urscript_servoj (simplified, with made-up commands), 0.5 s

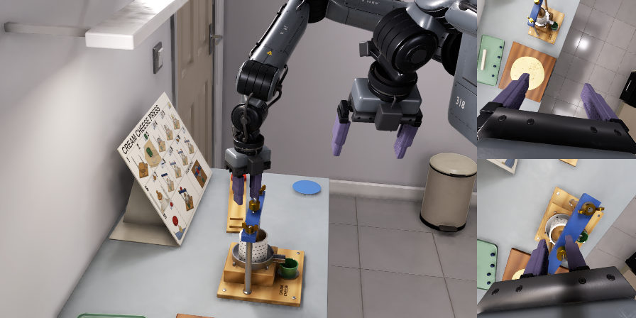R joints 106 28 -128 96 -59 11 46, 511 -197 211, 0 -1 -100, -94 -34 0, 33. L joints 133 56 -101 125 -73 39 -107, 379 172 504, 1 -35 -94, -99 9 -5, 94. Torso joints 585. Base. Camera 729 1018 907, -14 -89 -44, -99 15 3
right: servoj([1.8440, 0.4970, -2.2255, 1.6694, -1.0332, 0.1848, 0.7977])
right: rq_move(167)
left: servoj([2.3181, 0.9759, -1.7704, 2.1841, -1.2771, 0.6828, -1.8625])
left: rq_move(0)
set_torso([0.585])
set_base([0.000, 0.000, 0.0000])

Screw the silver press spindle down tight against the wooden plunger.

right: servoj([1.8502, 0.4738, -2.2420, 1.7208, -0.9962, 0.1708, 0.7353])
left: servoj([2.3171, 0.9763, -1.7709, 2.1853, -1.2764, 0.6814, -1.8620])
set_base([0.000, 0.000, 0.0001])
